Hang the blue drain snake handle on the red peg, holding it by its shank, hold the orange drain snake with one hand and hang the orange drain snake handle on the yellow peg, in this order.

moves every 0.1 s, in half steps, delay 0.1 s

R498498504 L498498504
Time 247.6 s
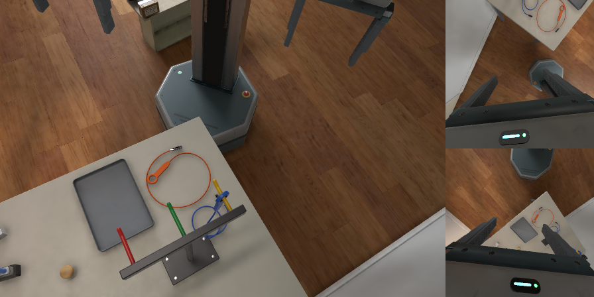C564 R438611369500600500595500468128e378560427 L560621366500600500405500532128e627533415

R498502504 L500502504
R498514504e502518498 L500512504e496514496
R500530504e502534498 L500528502e496532496
R500548502e502552496 L498546502e494548494
R500560502e500560496 L498560502e494554492
R498562502e500562496 L498562502e496554492
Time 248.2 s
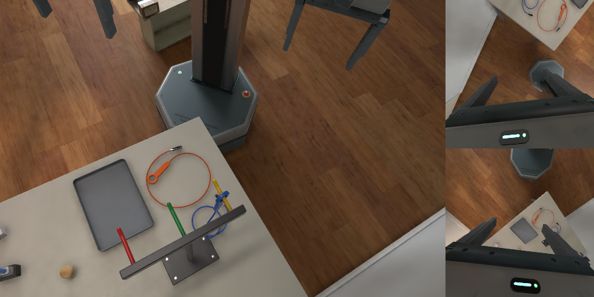C564 R438615370500600500595500468128e378565427 L560626366500600500405500532128e627537415

R498558504e500558498 L498556504e496554494
R498552504e500556498 L498552504e496554496
R498550504e502556498 L498550506e496554496
R498550504e502556498 L500550504e496554496
R498552502e502556498 L500552502e496554496
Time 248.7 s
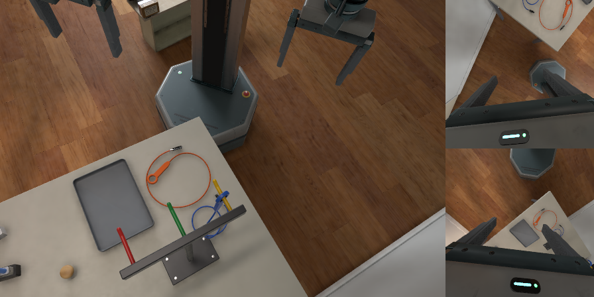C564 R438628369500600500595500468128e377577427 L560639366500600500405500532128e627549414

R500554502e502558498 L498552502e496554496
R500550502e502556498 L498550504e496554496
R500540504e504550498 L498540504e496550498
R498524504e504534498 L500524504e496534500
Le496518498
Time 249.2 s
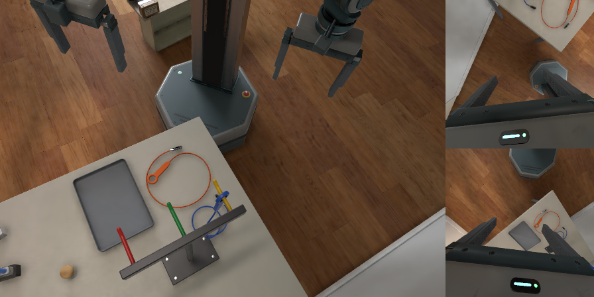C564 R438639369500600500595500468128e377588427 L560650366500600500405500532128e627561414

hold
hold
L498500502
hold
R500500502500500500460
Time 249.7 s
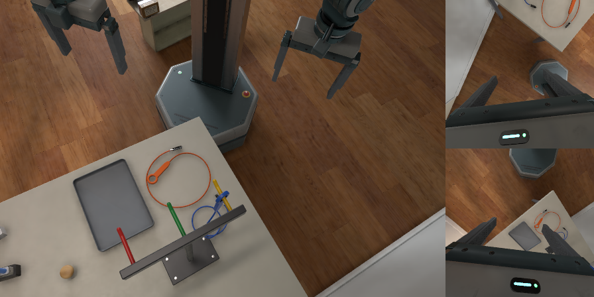C564 R438641369500600500595500468128e378590427 L560651366500600500405500532128e627563415

R504500498498504498460
R512502492494510494460
R527506477488522488460
R541512459483536481466
R556516442479550473500
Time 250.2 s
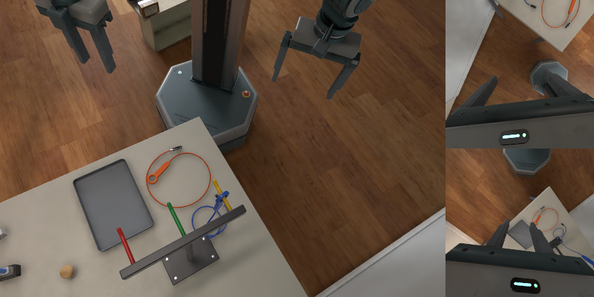C564 R440642367504600496592495460052e377591427 L560651366500600500405500532128e627563415

R566518432477558467500
R572518428477560463500
R575516426477560459500
R575514426479560455500
R573514426482560451500
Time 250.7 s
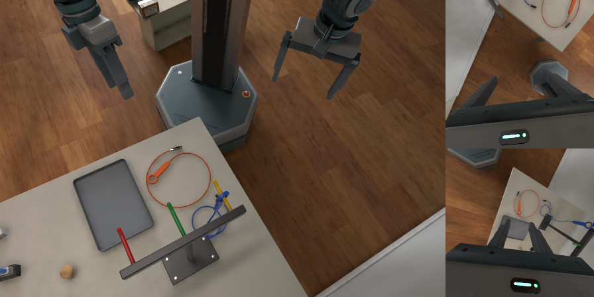C564 R455646352522595476563467430052e378597424 L560651366500600500405500532128e627563415

R573514426484558449500e502548486
R571514426486556447500
R572512428488552444500
R572512428490550442500
R572510428492548438500
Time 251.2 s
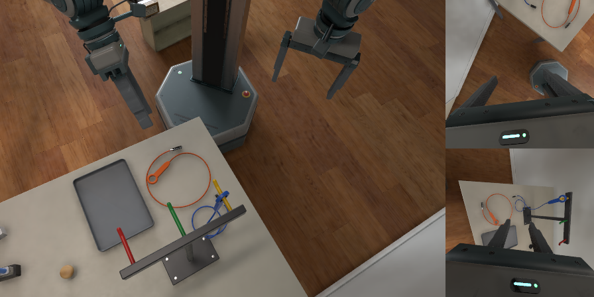C564 R471649335540579454513445417052e379607421 L560651366500600500405500532128e627563415

R570512428494546438500
R568510430496542434500
R570510430498540432500
R568508430500536430500
R570508432500534430500
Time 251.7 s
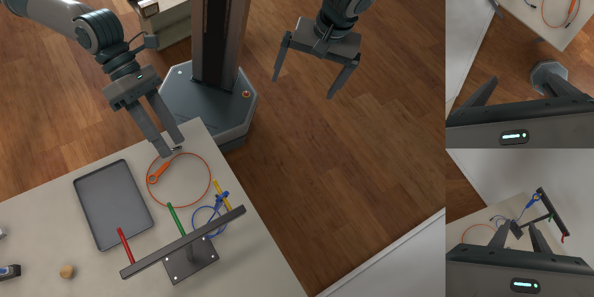C564 R486652320554556437461450422052e384625417 L560651366500600500405500532128e627563415

R566508434502530430500
R562508438502526432500
R550506448502520442500
R535504463499514458500
R519500479499510474500
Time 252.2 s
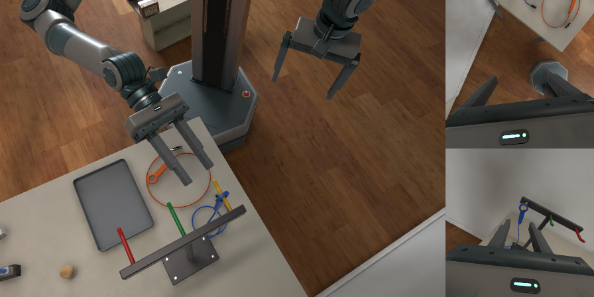C564 R500654306561531427430479432052e397649413 L560651366500600500405500532128e627563415

hold
R502498500
hold
hold
hold
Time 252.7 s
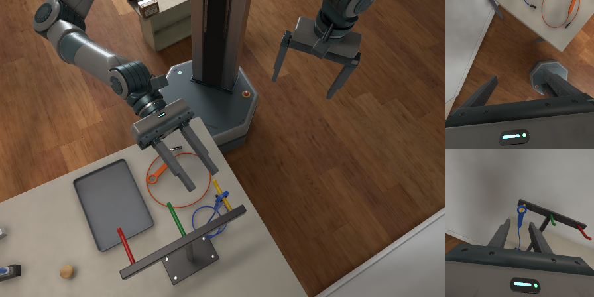C564 R502654304561525425426484434052e402657414 L560651366500600500405500532128e627563415

hold
hold
R498494506
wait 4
R502498500
R504500496
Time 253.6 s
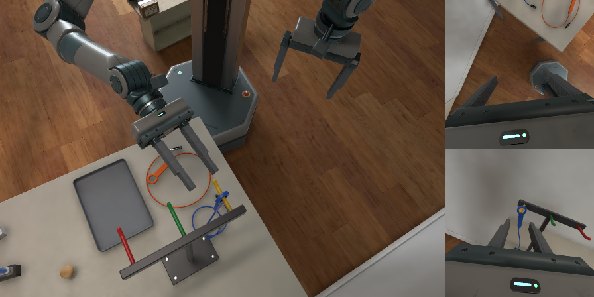C564 R501654304561525425426484434052e402657414 L560651366500600500405500532128e627563415

R510502488e514486488
R517504481
R523506473
R527508469
R527510465498500502500
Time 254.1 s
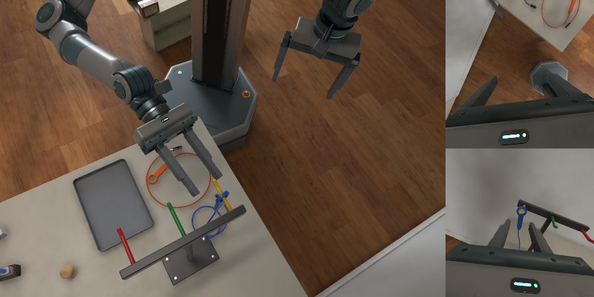C564 R504655301561525425426484434052e405655412 L560651366500600500405500532128e627563415

R527508465
R525506467
R523506471
R517504479
R510502488
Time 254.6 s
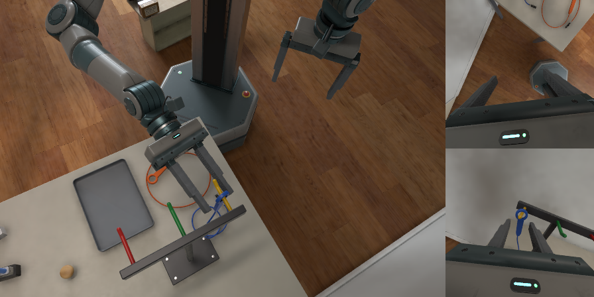C564 R510657293561525425427483434052e414652408 L560651366500600500405500532128e627563415

R504498496
hold
hold
hold
R498498504500500500460
R498498504500500500460
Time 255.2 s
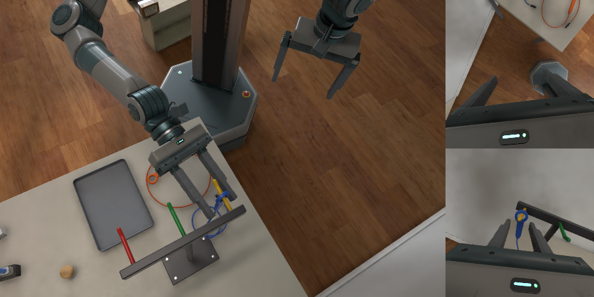C564 R512657291561525425426483434052e416651407 L560651366500600500405500532128e627563415

R498498504500500500460
R500496504500500500484
hold
R498492508500502500500
R494490514
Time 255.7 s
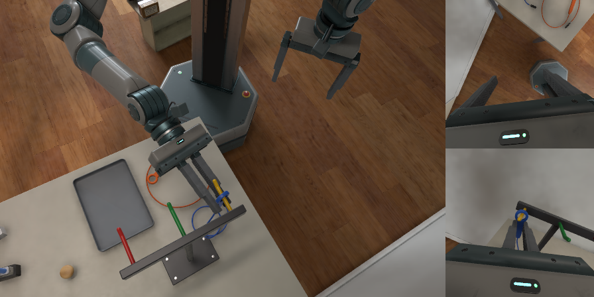C564 R512657291561525425427483434015e416651407 L560651366500600500405500532128e627563415

R489490522498510498500
R483490529498516498500
R481492533496524496500
R475486535496526496500
R473484541496524496500
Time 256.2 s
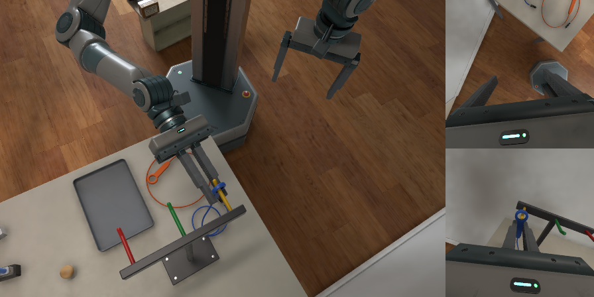C564 R509656295554524419420484442015e416659410 L560651366500600500405500532128e627563415

R467480543496520498500
R455482533498512498500e475522517
R441484514502506496500
R426490488504502494500
R417494465506500492500
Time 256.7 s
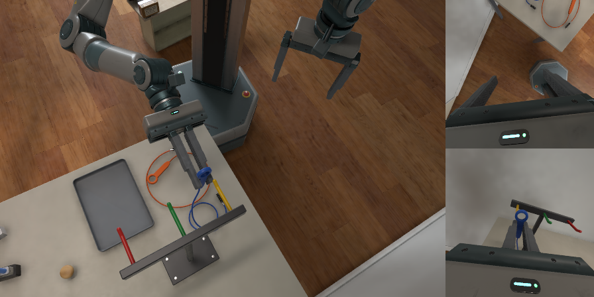C564 R500653301545522414414485451015e413668414 L560651366500600500405500532128e627563415

R410496451506500492500
R408496447506500492500
R408496447506500492500
R408496449506500492500e458442495
R408496449506500492500e464438491
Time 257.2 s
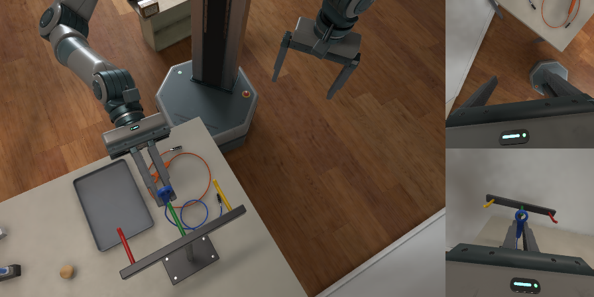C564 R482653290547524415413493451015e403661415 L560651366500600500405500532128e627563415

R410494451506500494500
R421496457506500494500
R433496464
R453496476502502496500
R468496485502502498500
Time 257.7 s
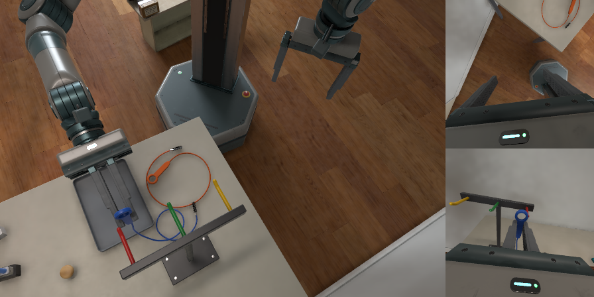C564 R465653280548526416413499450015e396649414 L560651366500600500405500532128e627563415

R484496495
hold
hold
hold
hold
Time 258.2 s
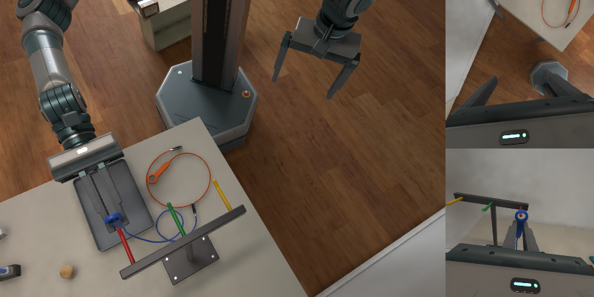C564 R462652279547526416413500451015e396647413 L560651366500600500405500532128e627563415

hold
hold
hold
hold
hold
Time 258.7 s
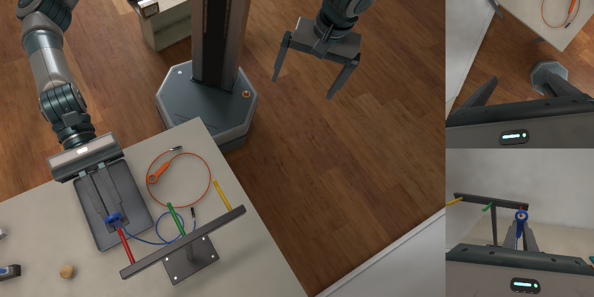C564 R462652279547526416413500451015e396647413 L560651366500600500405500532128e627563415

hold
hold
hold
hold
hold
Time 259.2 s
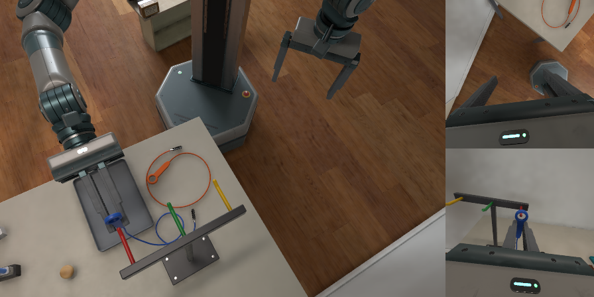C564 R462652279547526416413500451015e396648413 L560651366500600500405500532128e627563415

hold
hold
hold
hold
hold
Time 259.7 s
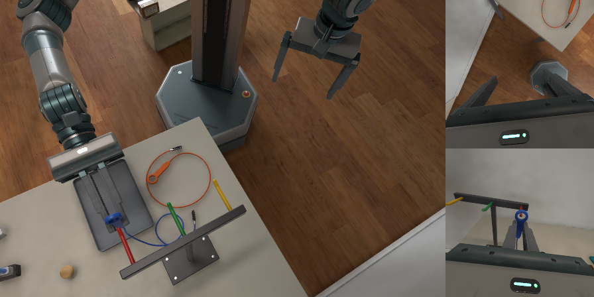C564 R462652279547526416413500451015e396648413 L560651366500600500405500532128e627563415

R502500500
R506504496
R510508488
R513510482
R513510478
R515510478
